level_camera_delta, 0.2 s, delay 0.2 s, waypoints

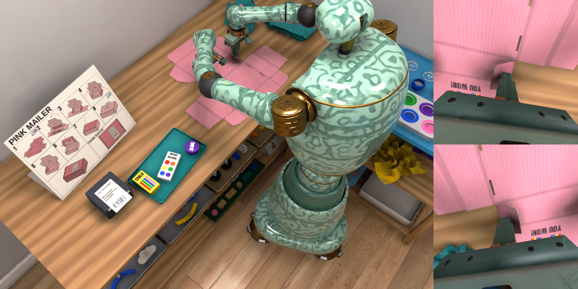R 89 1289 1334, 0 100 0, -68 0 -74, 0. L -45 1288 1186, 0 100 -1, -68 -1 -73, 0. Base. Camera 1341, 0 84 54, 100 0 0

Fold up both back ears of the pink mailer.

R487528486500500500501 L513528514500500500501 B500500500
